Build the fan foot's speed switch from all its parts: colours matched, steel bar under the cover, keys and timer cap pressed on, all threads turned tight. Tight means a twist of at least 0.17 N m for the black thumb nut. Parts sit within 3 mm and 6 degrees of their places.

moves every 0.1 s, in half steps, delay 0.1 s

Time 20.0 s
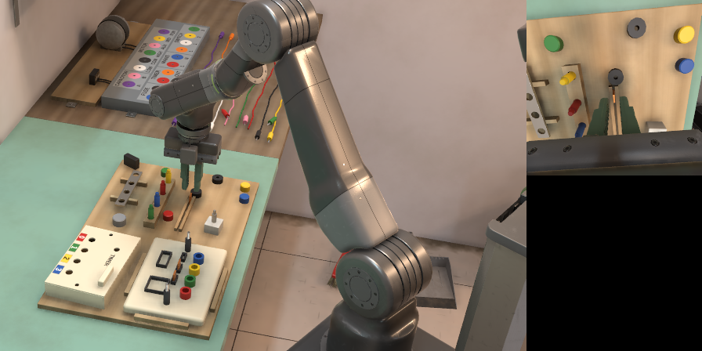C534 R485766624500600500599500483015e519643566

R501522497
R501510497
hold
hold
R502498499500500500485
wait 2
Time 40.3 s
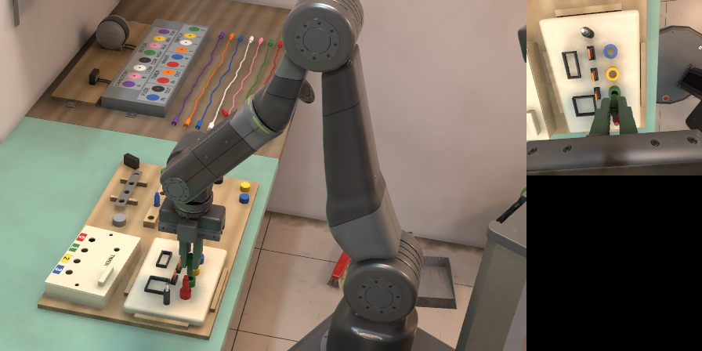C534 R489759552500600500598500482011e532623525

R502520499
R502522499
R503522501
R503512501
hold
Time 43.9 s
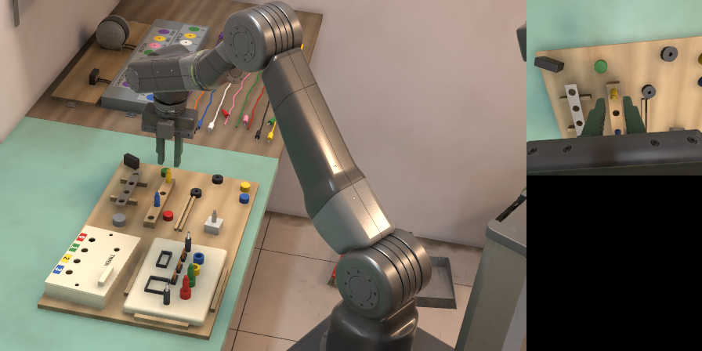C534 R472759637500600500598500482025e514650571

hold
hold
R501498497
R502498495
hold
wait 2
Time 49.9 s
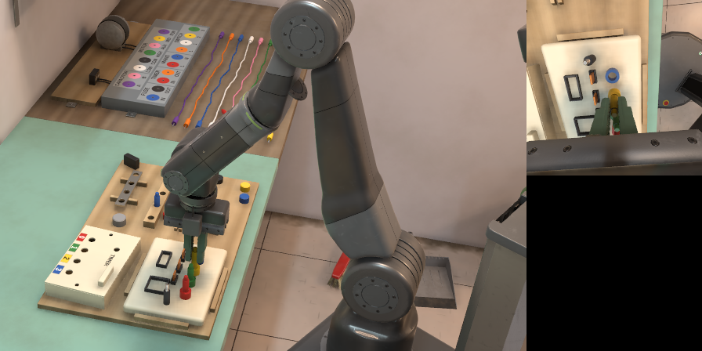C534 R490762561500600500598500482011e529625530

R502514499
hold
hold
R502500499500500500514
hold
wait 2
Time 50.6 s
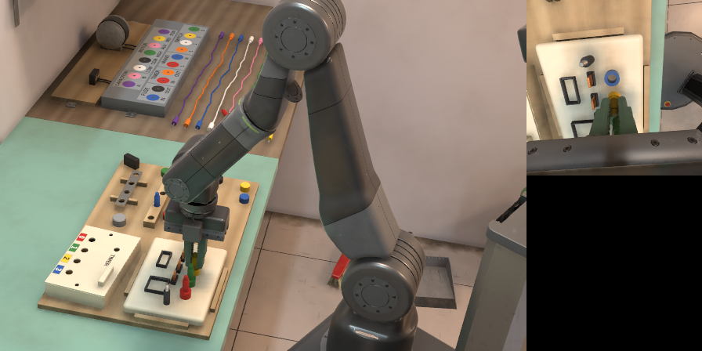C534 R490764561500600500598500482011e526626530

hold
hold
R501490502
R501470502
R501448502
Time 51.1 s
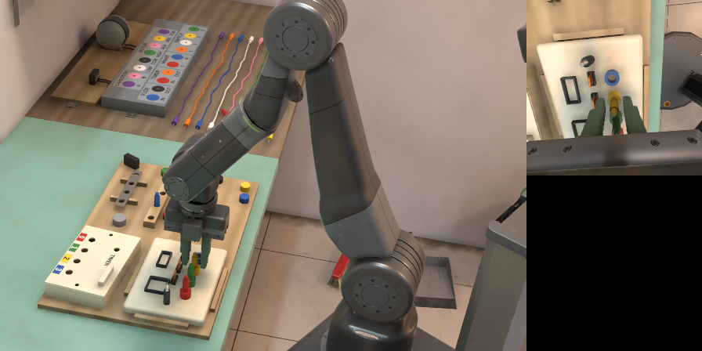C534 R490763561500600500598500482025e527626530

R500430504
R490434524
R479456553
R468482575
R464504587
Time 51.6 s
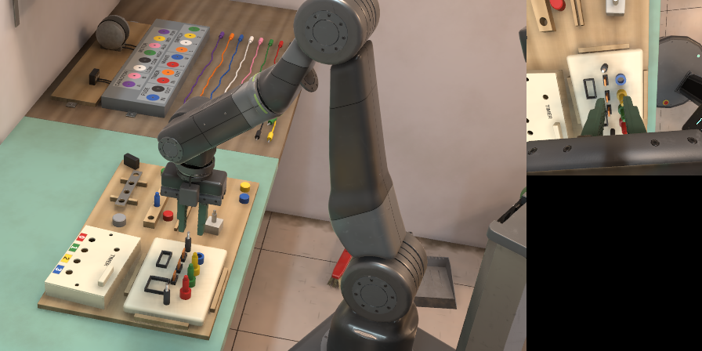C534 R487749569500600500598500482025e537622528

R464516591
R464522591
R463522589
R463522589
R463520589
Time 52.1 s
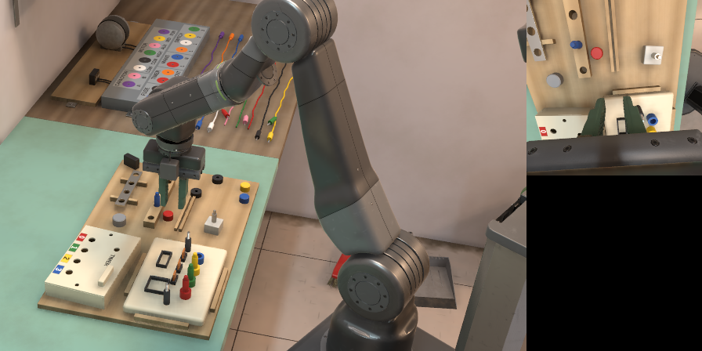C534 R476754594500600500598500482025e524630543

R465520588
R471518576
R479512553
R489504529
R497500511
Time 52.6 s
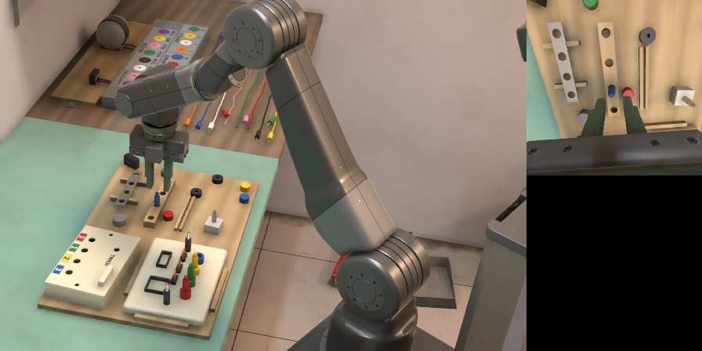C534 R468758614500600500598500482025e514642558

hold
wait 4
R501498497
hold
hold
hold
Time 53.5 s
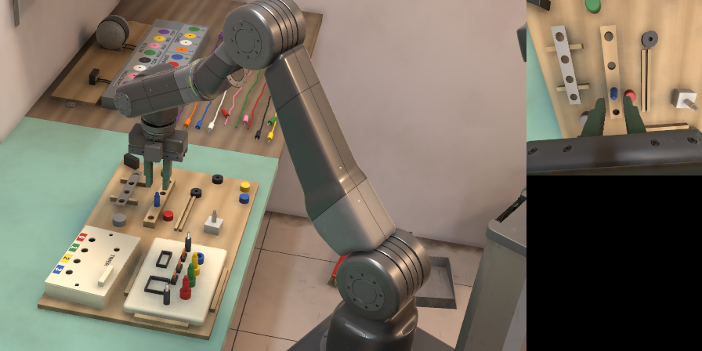C534 R468758614500600500598500482025e514642558

R500522500
R500546500
R501552497
R501542497
R502524499
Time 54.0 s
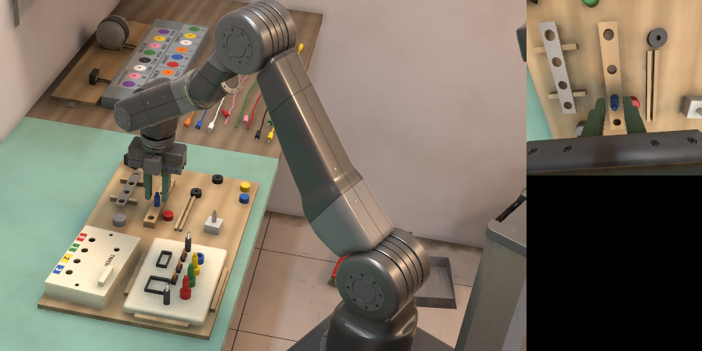C534 R467768614500600500598500482025e510646561

hold
hold
hold
R502498499500500500476
hold
hold
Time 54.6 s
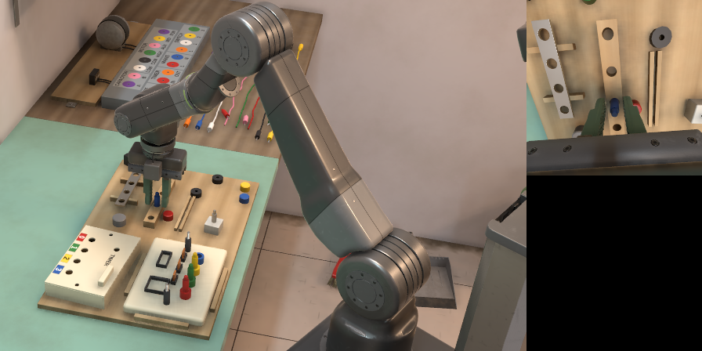C534 R467769614500600500598500482023e509647561

hold
R501496497
R501476497
R502452499
R503430498
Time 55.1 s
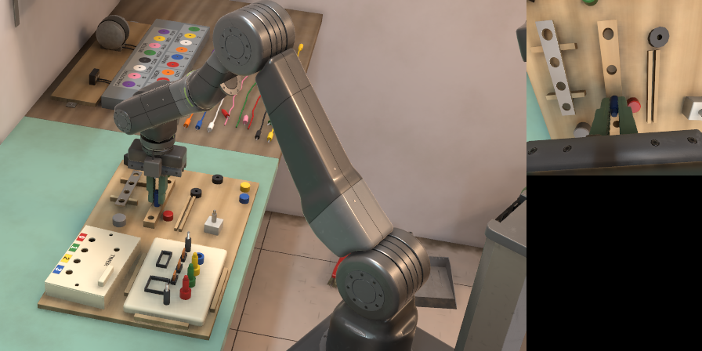C534 R467764614500600500598500482011e511644560

R507424492
R519434464
R533450436
R545464413
R552474405
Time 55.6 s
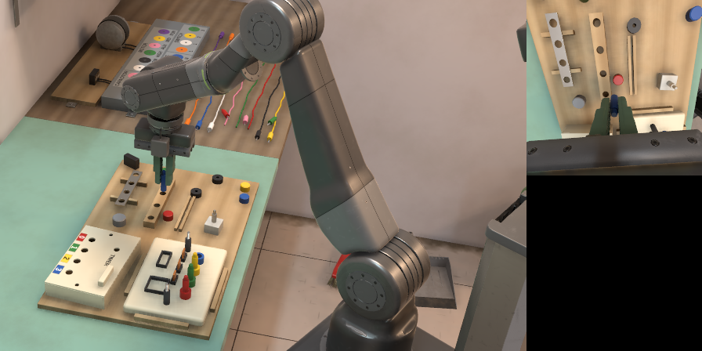C534 R473749604500600501598501482011e520635551

R553480402
R552484400
R554490399
R552500405
R540526427
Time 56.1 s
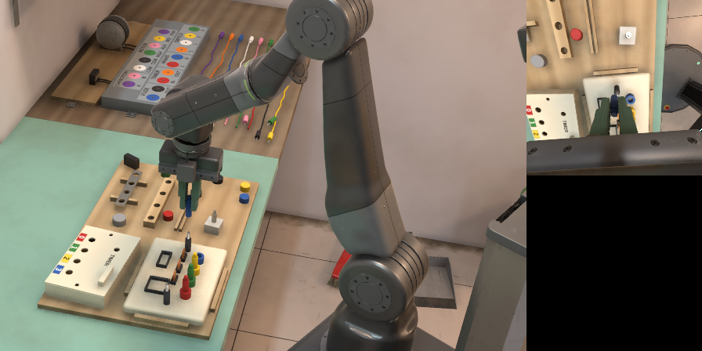C534 R487745577500600501598500482011e535623534

R525550454
R512556480
R504548495
R502528499
hold
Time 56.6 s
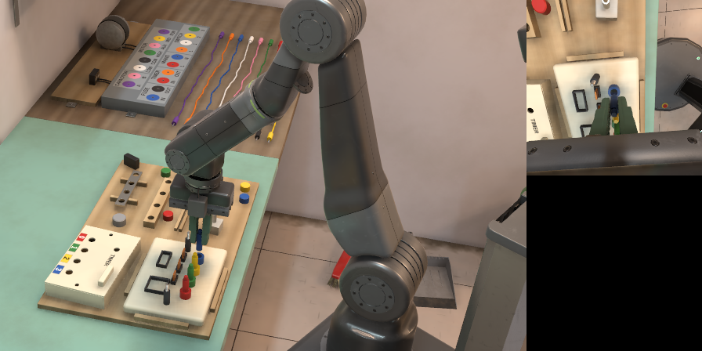C534 R492758569500600500598500482011e533624532

hold
R500498500
hold
hold
R501500502
hold
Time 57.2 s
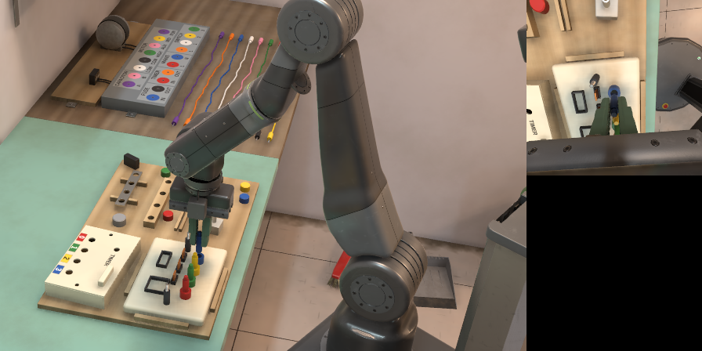C534 R492758569500600500598500482011e532624532

hold
hold
R502506499
R501514502
R501518502
R502520499
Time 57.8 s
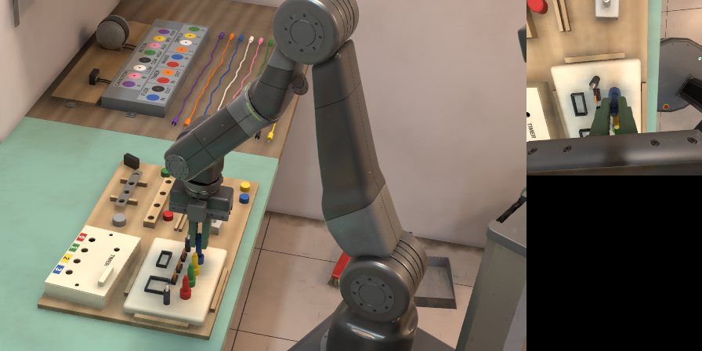C534 R492760569500600500598500482011e530625533

R502522499
R502522499
R502514499
hold
hold
R502502499500500500522
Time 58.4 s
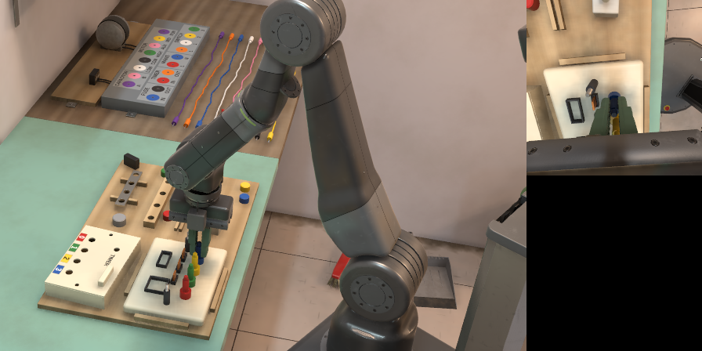C534 R492764569500600500598500482011e526627535

hold
hold
hold
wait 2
R500486500
R500462500
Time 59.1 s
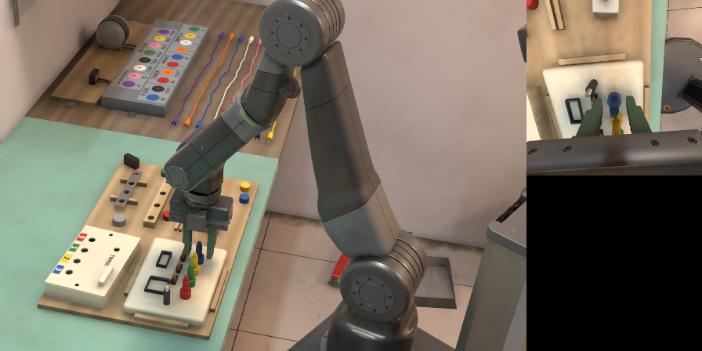C534 R492765569500600500598500482033e526627535

R504444507500502500500
R507438521
R511456549500504500500
R517490580500508500500
R521518598500510500500
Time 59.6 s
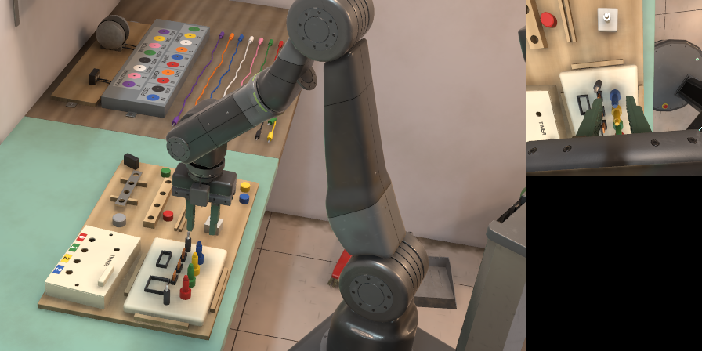C534 R493752577500600500598500479033e535624536

R521532603500510500500
R518532590500510500500
R515526567502508499500
R511516540502504499500
hold
